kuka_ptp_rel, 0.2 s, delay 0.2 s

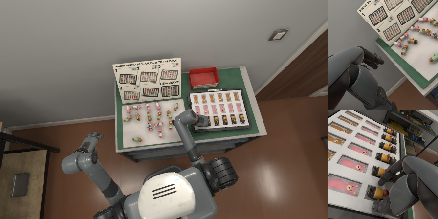R joints -11 -1 -5 112 -37 -109 116, 370 -367 943, 17 -4 -98, -51 -86 -5, 18, tips 16 23 123, 26 70 125, 6 44 69, -13 42 60. L joints -2 1 6 144 22 -109 -19, 419 249 1111, 0 -1 -100, -89 45 0, 96, tips 17 13 122, 29 -106 123, 6 -107 125, -18 -107 121. Torso joints 812. Base. Camera 129 -19 2093, 33 -13 -93, -39 -92 -1

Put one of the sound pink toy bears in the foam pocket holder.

R: PTP_REL {A1 1.10, A2 0.01, A3 -0.15, A4 2.04, A5 -0.73, A6 -2.49, A7 -2.02}
R: GRIP(16.1)
R: SET_thumb({thumb_x 1.0, thumb_y 2.7, thumb_z 0.0})
R: SET_index({index_x 0.2, index_y -2.3, index_z 0.0})
R: SET_middle({middle_x 0.0, middle_y 0.1, middle_z 1.3})
R: SET_ring({ring_x 0.1, ring_y -0.3, ring_z 1.3})
L: PTP_REL {A1 0.02, A2 0.00, A3 0.06, A4 -0.05, A5 0.04, A6 0.01, A7 -0.03}
